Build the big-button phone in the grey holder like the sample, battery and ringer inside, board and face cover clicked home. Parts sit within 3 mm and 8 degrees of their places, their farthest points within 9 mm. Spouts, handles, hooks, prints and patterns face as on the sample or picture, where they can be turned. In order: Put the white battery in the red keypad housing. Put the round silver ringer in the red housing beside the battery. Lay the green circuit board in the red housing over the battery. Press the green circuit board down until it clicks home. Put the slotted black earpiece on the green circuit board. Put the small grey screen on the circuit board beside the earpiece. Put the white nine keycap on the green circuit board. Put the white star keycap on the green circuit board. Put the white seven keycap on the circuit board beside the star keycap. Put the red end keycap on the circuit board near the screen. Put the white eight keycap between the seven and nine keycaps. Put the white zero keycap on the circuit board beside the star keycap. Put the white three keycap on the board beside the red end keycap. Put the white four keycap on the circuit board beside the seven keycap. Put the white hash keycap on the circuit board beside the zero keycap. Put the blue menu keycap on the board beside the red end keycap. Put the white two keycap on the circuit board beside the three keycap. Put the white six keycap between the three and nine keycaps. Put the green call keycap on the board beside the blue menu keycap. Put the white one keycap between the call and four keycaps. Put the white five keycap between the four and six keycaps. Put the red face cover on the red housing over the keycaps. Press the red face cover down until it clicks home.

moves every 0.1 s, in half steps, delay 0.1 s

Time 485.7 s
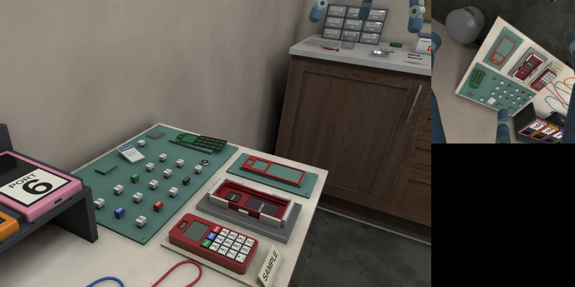C527 R567509388500600501460500408142t500418647i571541647m429541647e626417331

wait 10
B503503500
B512509500
B523518500
B531525500
B534528500
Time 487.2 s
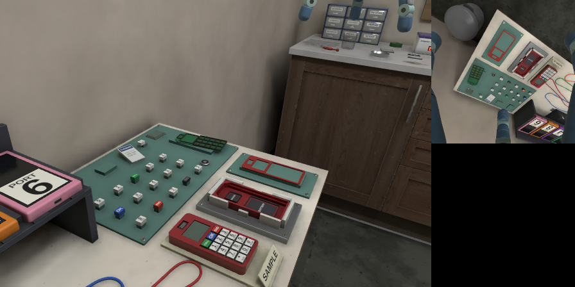C527 R559509386499600500460500408142t500418647i571541647m429541647e620417329

B533526500
B526521500
B516512500
hold
hold
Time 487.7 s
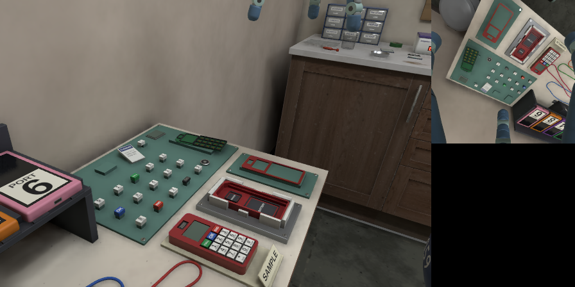C527 R541509381500600501460501408142t500418647i571541647m429541647e601417324

hold
hold
hold
hold
hold
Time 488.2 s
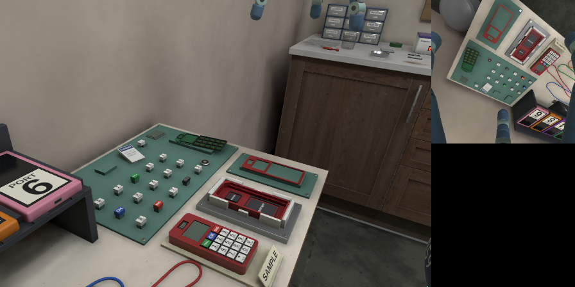C527 R542509381500600501460500408142t500418647i571541647m429541647e601417324

R494510500
R483524500500502500500
R471546502
R460562502500504500500
R448578503500506500500
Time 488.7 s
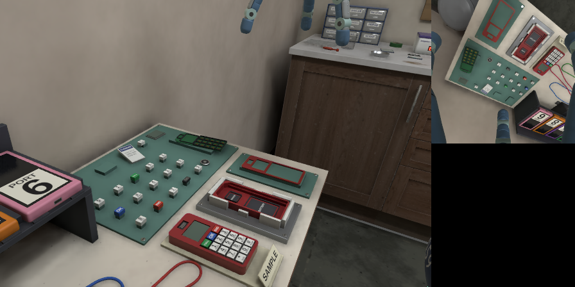C527 R538516382500600500459500409142t500418647i571541647m429541647e598418327

R441586503500506500500
R441590503
R443590502499504503500
R448582503499506503500
R451572501501506502500
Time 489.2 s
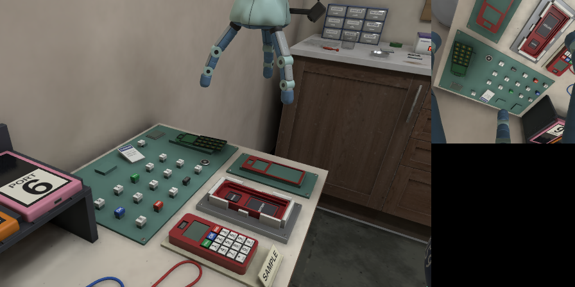C527 R523539382500600499455500411142t500418647i571541647m429541647e580424340

R464552501
R479530501
R492514501
hold
hold
